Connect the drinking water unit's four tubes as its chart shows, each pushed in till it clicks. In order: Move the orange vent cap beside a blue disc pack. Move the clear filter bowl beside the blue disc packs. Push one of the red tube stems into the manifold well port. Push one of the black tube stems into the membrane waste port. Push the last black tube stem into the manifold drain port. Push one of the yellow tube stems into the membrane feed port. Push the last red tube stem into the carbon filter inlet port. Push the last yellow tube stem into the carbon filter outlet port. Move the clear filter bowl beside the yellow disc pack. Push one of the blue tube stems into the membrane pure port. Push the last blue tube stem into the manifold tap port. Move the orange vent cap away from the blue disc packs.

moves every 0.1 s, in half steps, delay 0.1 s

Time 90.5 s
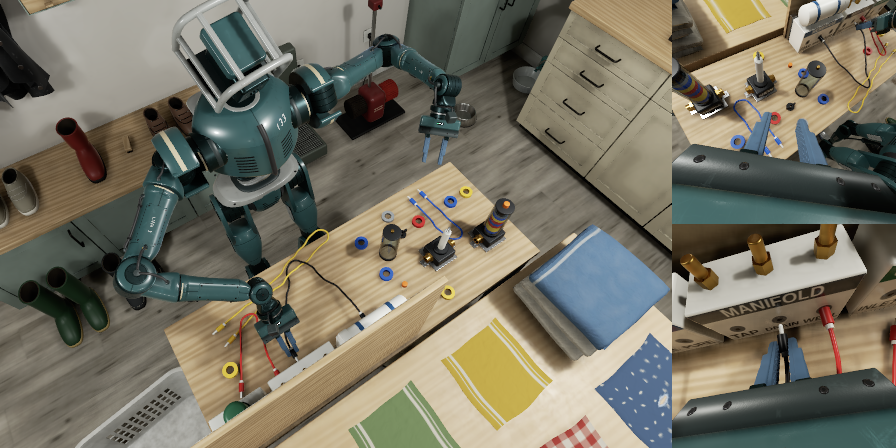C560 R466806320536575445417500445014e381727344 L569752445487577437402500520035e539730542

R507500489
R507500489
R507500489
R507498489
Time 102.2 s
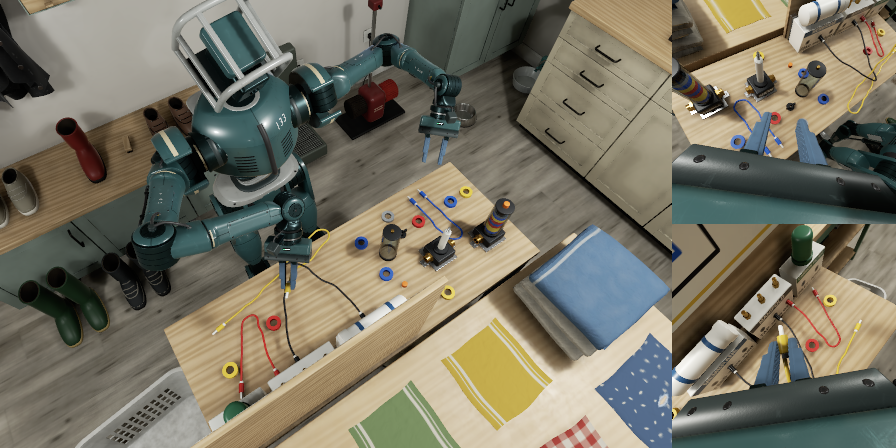C560 R468756350496578437400500507014e407696349 L569752445487577437402500520035e539729542

R606506531500468500500e569500523
R604506531500466498500
R602510532500466498500
R595518528500468500500
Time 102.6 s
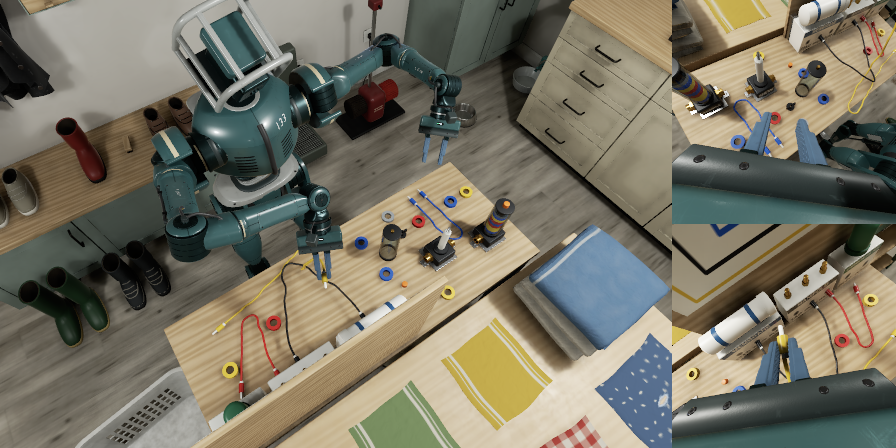C560 R494757357513578439402500479014e426697356 L569752445487577437402500520035e539729542

R583536522500474500500e550538515
R570556515500478498500
R555576508500482498500
R543592504500484500500
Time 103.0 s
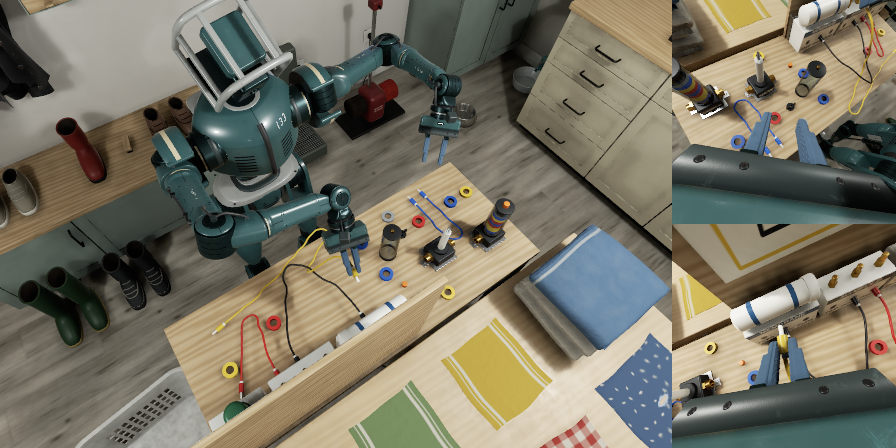C560 R512767362524578442408500461014e436706359 L569752445487577437402500520035e539729542

R536600500500486500500
R534600500500486498500
R532598499500486498500
R530594499500488500500
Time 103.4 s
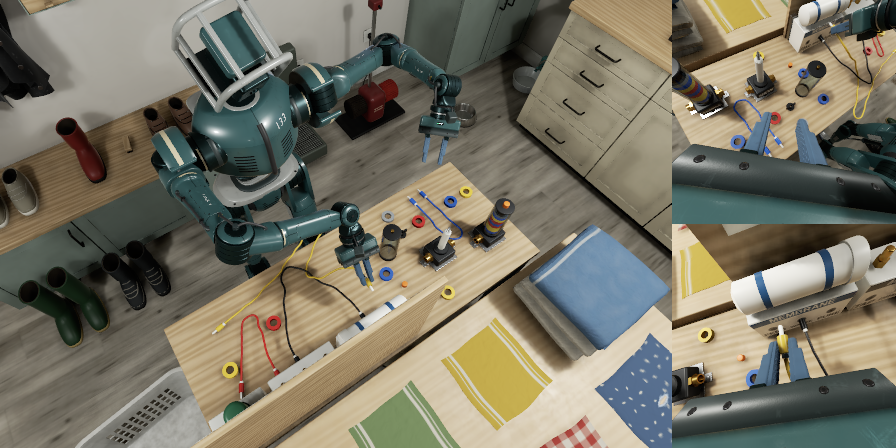C560 R520785363530578445412500452014e440716361 L569752445487577437402500520035e539729542

R526582497500492500500
R519568494500494500500e518538518
R511548493
R505528493
